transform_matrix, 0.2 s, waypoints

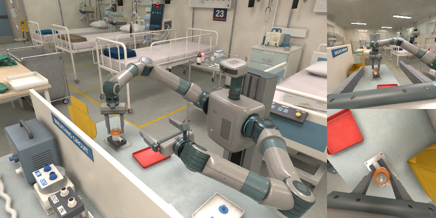R 663 -274 81, 0 0 -100, 88 -47 0, 64. L 605 97 279, -1 -100 -7, -99 0 15, 128. Base. Camera 996 792 755, -47 -77 -44, -86 52 1
right matrix: 0.473 0.881 -0.002 0.663 0.881 -0.473 -0.004 -0.274 -0.004 0.000 -1.000 0.081; gripper: 0.064
left matrix: 0.147 -0.989 -0.010 0.605 -0.071 0.000 -0.997 0.097 0.987 0.147 -0.070 0.279; gripper: 0.128
base: 0.000 0.000 0.000

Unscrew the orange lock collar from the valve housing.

right matrix: 0.886 0.463 -0.005 0.663 0.463 -0.886 -0.002 -0.274 -0.005 0.000 -1.000 0.081
left matrix: 0.145 -0.989 -0.010 0.604 -0.071 0.000 -0.997 0.097 0.987 0.146 -0.070 0.280
